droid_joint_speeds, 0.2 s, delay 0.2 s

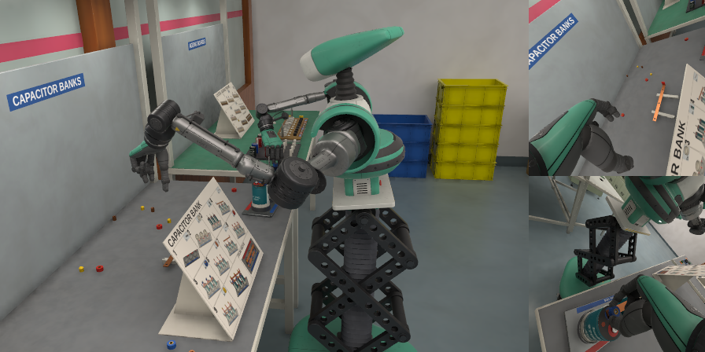R joints 103 90 -109 112 122 -88 -106, 309 -337 141, 1 0 -100, -55 83 0, 5, tips 11 32 125, 21 59 126, 6 45 70, -10 42 62, -21 41 56. L joints 73 69 -36 81 96 -89 -31, 519 418 345, 0 0 -100, -76 65 -1, 73, tips 15 -3 125, 24 -91 126, 6 -91 126, -10 -40 66, -21 -39 59. Torso joints 265. Base. Camera 58 1493 784, 15 -92 -36, -99 -15 -3

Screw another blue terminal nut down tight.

[0.00, 0.00, 0.00, 0.00, 0.00, 0.00, 0.00, 0.97, -0.015, -0.076, 0.019, -0.014, 0.070, 0.020, 0.000, 0.000, 0.000, 0.000, 0.000, 0.000, 0.000, 0.000, 0.000, 0.00, 0.00, 0.00, 0.00, 0.00, 0.00, 0.00, 0.24, 0.000, 0.000, 0.000, 0.000, 0.000, 0.000, 0.000, 0.000, 0.000, 0.000, 0.000, 0.000, 0.000, 0.000, 0.000, 0.000, 0.000, 0.000, 0.00]
